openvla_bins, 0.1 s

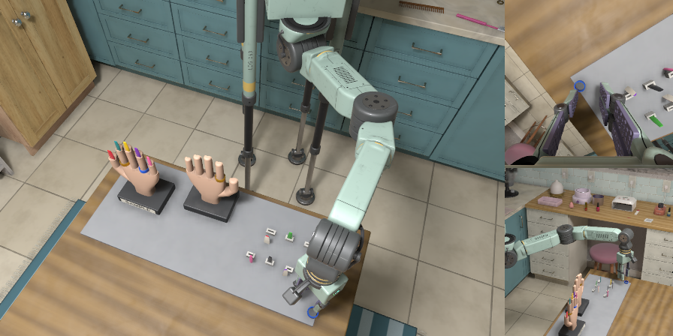R 124 271 848, -3 60 80, -60 -65 46, 36. Camera 919, 1 -57 -82

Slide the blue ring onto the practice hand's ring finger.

130 132 128 129 127 125 77
